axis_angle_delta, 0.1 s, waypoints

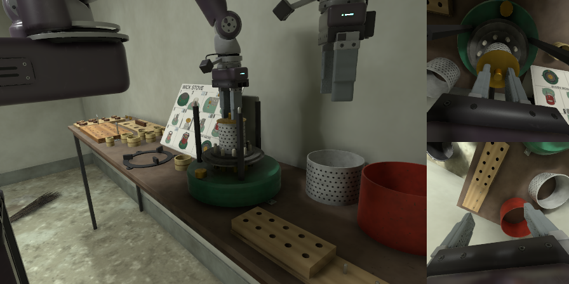R 397 -383 297, 0 0 -100, 76 65 0, 94. L 437 -68 214, 0 0 -100, -1 100 0, 30. Base. Camera -36 -625 352, 57 77 -28, 80 -60 -6

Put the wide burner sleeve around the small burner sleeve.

right position: 0.2 0.1 -0.1; rotation: -0.25 0.17 -0.95 0.4; gripper: 8.6
left position: 0.0 0.0 0.2; rotation: 0.31 -0.01 -0.95 0.5
base: 0.0 0.0 0.0
